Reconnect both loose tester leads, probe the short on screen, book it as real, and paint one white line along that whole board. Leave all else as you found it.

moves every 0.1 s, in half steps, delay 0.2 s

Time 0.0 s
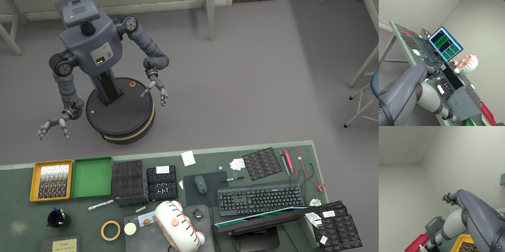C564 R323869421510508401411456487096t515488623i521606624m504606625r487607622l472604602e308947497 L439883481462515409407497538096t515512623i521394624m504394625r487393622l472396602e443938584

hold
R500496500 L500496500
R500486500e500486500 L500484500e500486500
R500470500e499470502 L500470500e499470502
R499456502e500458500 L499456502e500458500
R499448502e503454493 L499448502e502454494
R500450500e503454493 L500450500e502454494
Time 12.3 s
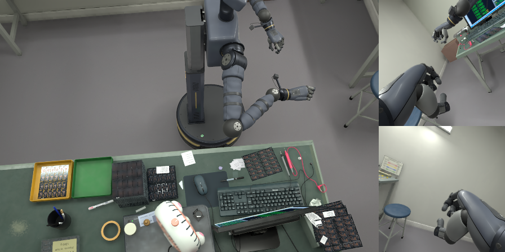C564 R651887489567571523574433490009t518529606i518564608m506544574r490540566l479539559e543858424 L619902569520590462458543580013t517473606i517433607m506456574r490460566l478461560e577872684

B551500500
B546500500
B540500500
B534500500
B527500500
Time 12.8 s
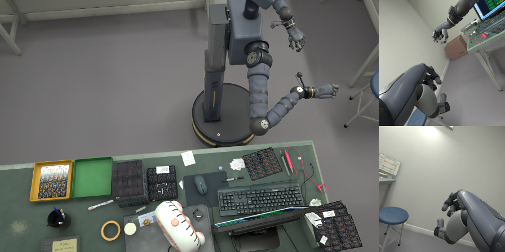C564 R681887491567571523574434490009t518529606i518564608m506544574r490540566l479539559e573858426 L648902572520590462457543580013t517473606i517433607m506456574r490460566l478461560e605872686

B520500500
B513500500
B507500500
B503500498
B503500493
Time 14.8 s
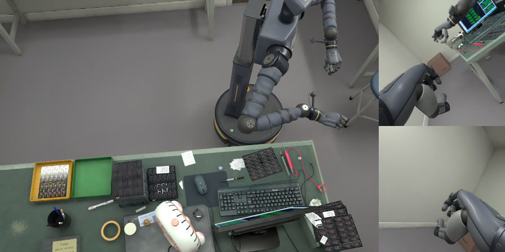C564 R680887440570571491562433458009t518529606i518564608m506544574r490540566l479539559e555858429 L687902526501590457497543590013t517473606i517433607m506456574r490460566l478461560e699872648

R498500499 B539497417
B539496416
B539496416
B539496418
L498500499 B539496419
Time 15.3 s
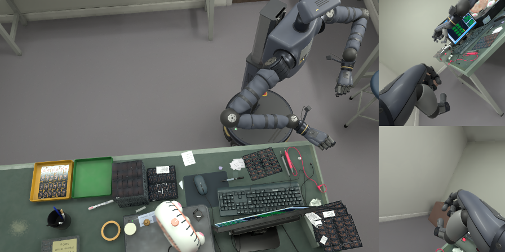C564 R658887410564571470546433441009t518529606i518564608m506544574r490540566l479539559e535858439 L691902490488590459525543587013t517473606i517433607m506456574r490460566l478461560e740872602

R500500500500502500500 B538496419
B537496422
B536497425
B535497427
B533497429
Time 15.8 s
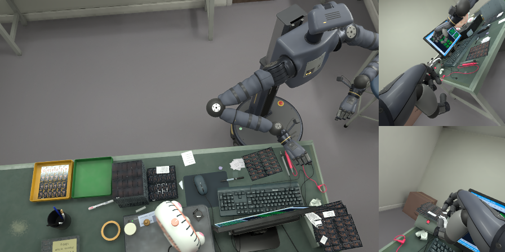C564 R627887389551571451525434430009t518529606i518564608m506544574r490540566l479539559e520858454 L683902454476590465551543575013t517473606i517433607m506456574r490460566l478461560e765873545

B531497433
B529497439
B527497445
B525498451
R502498501 L502498501 B522498458
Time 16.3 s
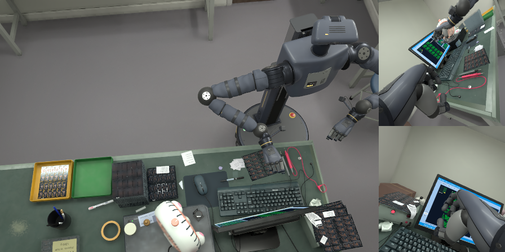C564 R596887379536571439505434425009t518529606i518564608m506544574r490540566l479539559e510858471 L668902427467590473569543558013t517473606i517433607m506456574r490460566l478461560e771873492

B519498463
B516498467
L500500503 B514499473
R502500501 B511499479
R503500500500498500500 B508499485
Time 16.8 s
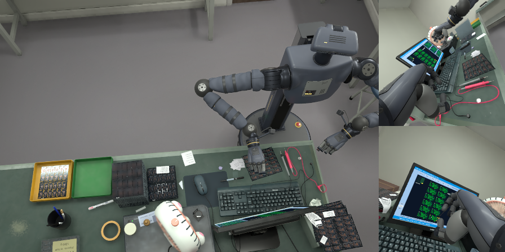C564 R575887377525571434492434426009t518529606i518564608m506544574r490540566l479539559e507858482 L655902412463590479578543545013t517473606i517433607m506456574r490460566l478461560e767872458

L503500500 B504499490
hold
hold
hold
hold
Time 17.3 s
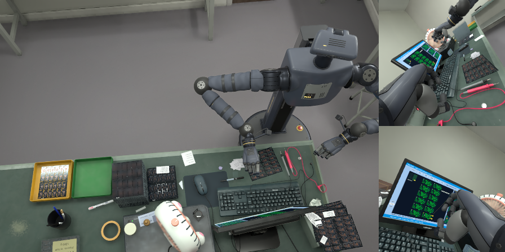C564 R570887376523571433489434426009t518529606i518564608m506544574r490540566l479539559e506858484 L651902408462590480580543542013t517473606i517433607m506456574r490460566l478461560e766872449

L500500500
hold
hold
hold
hold
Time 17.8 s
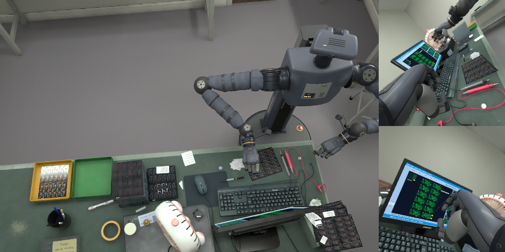C564 R569887377522571433489434426009t518529606i518564608m506544574r490540566l479539559e506858485 L650902408462590481580543541013t517473606i517433607m506456574r490460566l478461560e766872449

R507510501e497492487 L503514500502500494500 B500500500
R517520504e496488473 L507532498506500489500
R527530504e498496465 L511554496509500482500
R532538505e506528477 L515572494513498474500
R529534505500498500500 L517582495514498473500
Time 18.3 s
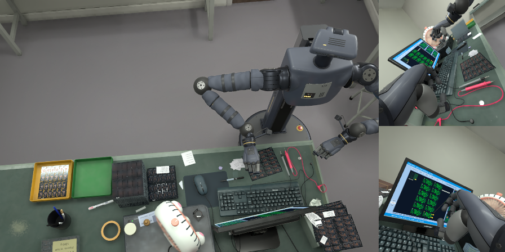C564 R571889377522571433489434426009t518529606i518564608m506544574r490540566l479539559e506857482 L651905408466592482582539542013t517473606i517433607m506456574r490460566l478461560e765872448

R522526505501498498500 L517580495514498473500
R512514504 L513562497512500479500
L510540498507500485500
L507520498
hold
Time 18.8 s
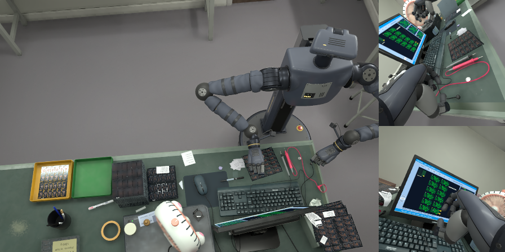C564 R577897378523571433489434426009t518529606i518564608m506544574r490540566l479539559e508865480 L656925407487599494588514546013t517473606i517433607m506456574r490460566l478461560e760876443

hold
hold
L497516500503500497500
L494532501505500494500
L492548501506500489500
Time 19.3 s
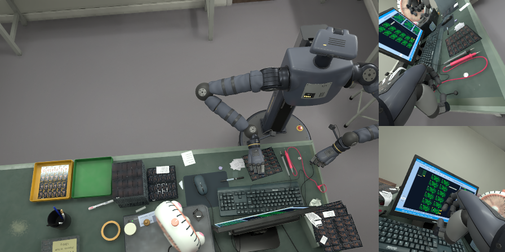C564 R578897378523571433489434426009t518529606i518564608m506544574r490540566l479539559e508865480 L657928407491599495588511546013t517473606i517433607m506456574r490460566l478461560e760876443

L492556501504500488500
L493550502505500491500
L496536502504500495500
L497528500
L500522500
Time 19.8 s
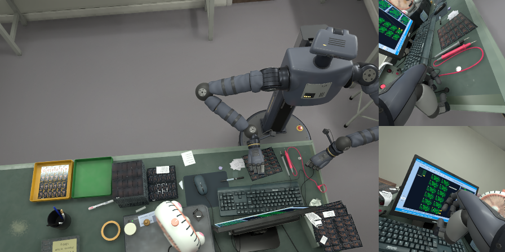C564 R577897378523571433489434426009t518529606i518564608m506544574r490540566l479539559e508865480 L655941407499600500588501547013t517473606i517433607m506456574r490460566l478461560e754882440

L502512501
L500504500
hold
hold
Lt501496500i501504500
Lt501495500i501505500
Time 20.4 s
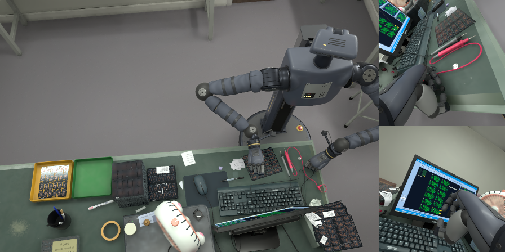C564 R578897378523571433489434426009t518529606i518564608m506544574r490540566l479539559e508865480 L655945407500600500588500547013t517473606i517433607m506456574r490460566l478461560e753884441

hold
Li500505500
Li500505500
Lt500499500i500505500
Lt500498500i501505500
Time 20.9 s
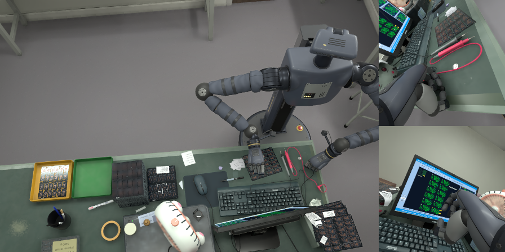C564 R578897378523571433489434426009t518529606i518564608m506544574r490540566l479539559e508865480 L655945407500600500588500547005t518468606i518439608m506457574r490460566l478461560e753884441

Lt500497500i501505500
Lt500498500i500501500
Lt500499499i500502498m500500499r500500499l500500499
Lt500497498i500504497m500500497r500500497l501500497
Lt501496497i501505496
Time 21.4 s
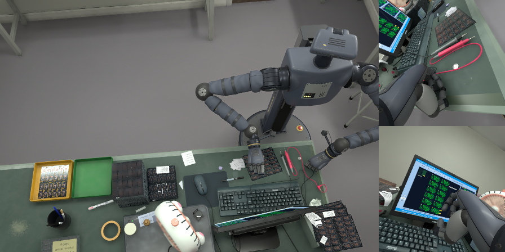C564 R578897378523571433489434426009t518529606i518564608m506544574r490540566l479539559e508865480 L655945407500600500588500547001t518466607i519443609m506457574r490460566l478461560e753884441

Lt500495498i501506497m500500497r500500497
Lm500500497r500500497l501500497
Lt500495498m500500497r500500497
Lm500500497r500500497
Lm500500497r500500497l500500498
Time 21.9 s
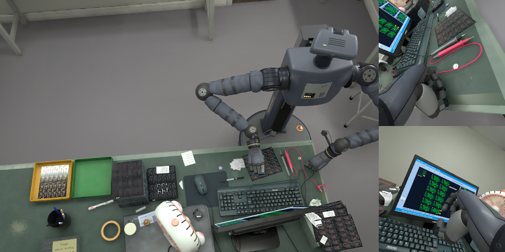C564 R578897378523571433489434426009t518529606i518564608m506544574r490540566l479539559e508865480 L655945407500600500588500547001t518466606i518443608m506456570r490460562l479461556e753884441

hold
L500498500m500500497r500499497l500500498
L500488500
L500478500498498499500m500500497l500499498
L497478503498492499500
L493486505500486500500m500499498r499499499
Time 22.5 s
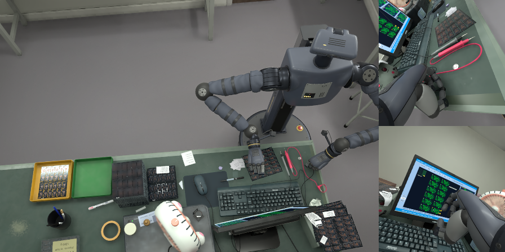C564 R578897378523571433489434426009t518529606i518564608m506544574r490540566l479539559e508865480 L655944407499600500588500547001t518466606i518443608m506456565r491459558l479461553e753883441

L487494507500476500500e487520503
L482498509500470500500r499499499l500499500e479530507
L482500509500466500500
L484500510500464500500
L484500510500464500500r500498499
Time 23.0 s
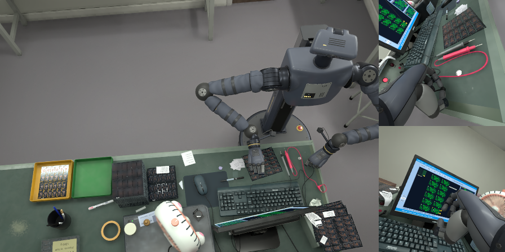C564 R578897378523571433489434426009t518529606i518564608m506544574r490540566l479539559e508865480 L653940409500600500579500561001t518466606i518443608m506455563r490458557l478459551e751887442

L483500512500466500500
L482500509500466500500
L482500509500464500500
L482500509498464499500
L484500510498466499500e453532508
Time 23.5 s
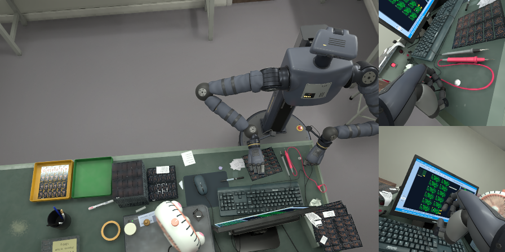C564 R578897378523571433489434426009t518529606i518564608m506544574r490540566l479539559e508865480 L648940411499600500555500583001t518466606i518443608m506455563r490457556l478459551e742898446

L484500510501466498500e451530507
L483500512501466498500e450530508
L481502511500466500500e448528510
L485502509500470500500
L489504507498478499500
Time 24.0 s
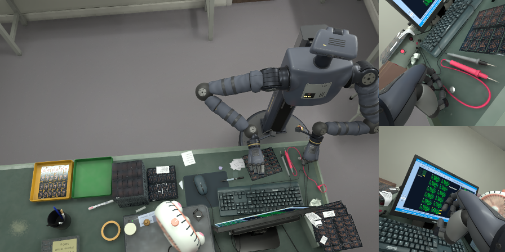C564 R578897378523571433489434426009t518529606i518564608m506544574r490540566l479539559e508865480 L644940414500600500525500597001t517466606i518443608m506455563r490457556l478459551e729907449

L493504505498486499500
hold
L499502502
L500500500500500500500
Lt500497499i500503499
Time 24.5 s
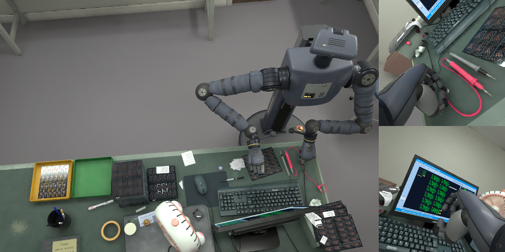C564 R577897378523571433489434426009t518529606i518564608m506544574r490540566l479539559e508865480 L641941416500600500507500600001t517465606i519444608m506455563r490457556l478459551e721911451

Li500502500
Lt500499502i500501502m500501512r500503510l501502508
Lt500498502
Lt500497502
Lt500502500i499494500m500500502r500500502l500500502
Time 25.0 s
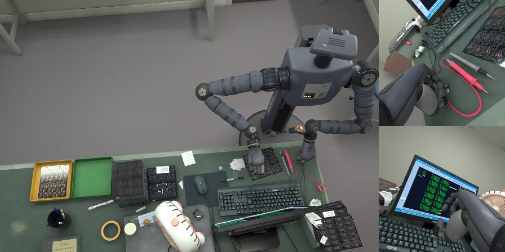C564 R578897378523571433489434426009t518529606i518564608m506544574r490540566l479539559e508865480 L641941416500600500507500600000t518461605i519449606m507456565r490458557l478459552e721911451

L500496497500496500500m500500501r500500501l500500501
L498492496500492500500
L498490496500490500500t500504500i499495500
L498488496500490500500t500504500
L498488496500490500500t500506500i499495500
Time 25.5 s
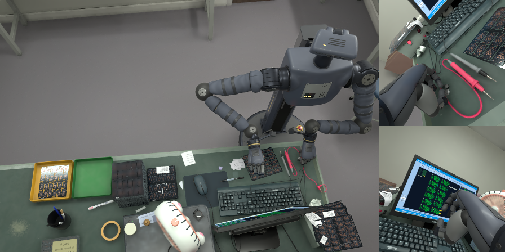C564 R578897378523571433489434426009t518529606i518564608m506544574r490540566l479539559e508865480 L641940415500600500504500600000t518463606i519443607m507457574r490460566l479461559e720912451

L498488496500490500500
L498490496500492500500t500506501i499495500
L498490496500492500500
Lt500502500
Li500499500
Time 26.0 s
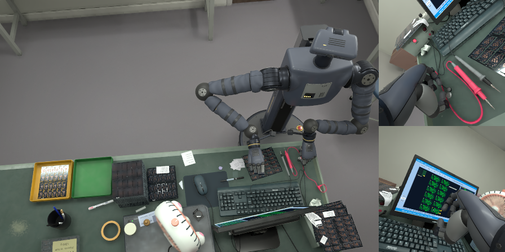C564 R578897378523571433489434426009t518529606i518564608m506544574r490540566l479539559e508865480 L640937414500600500495500600007t517469606i518437608m507457575r490460566l479461560e716912450

hold
hold
L501500498500506500500
L500502497500512500500
L501506496500522500500
L499508494500530500500
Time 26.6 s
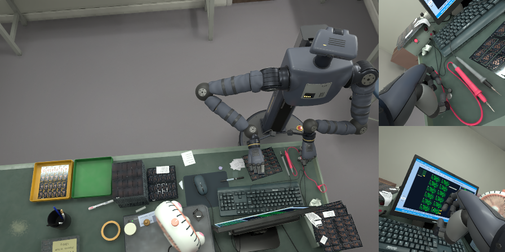C564 R577897378523571433489434426009t518529606i518564608m506544574r490540566l479539559e508865480 L640937414500600500495500600011t517471606i518434608m507457575r490460566l479461560e716912450

L501508493500534500500
L501508493500534500500e538478482
L501508493500536500500
L499508492500536500500
L499508494502534501500
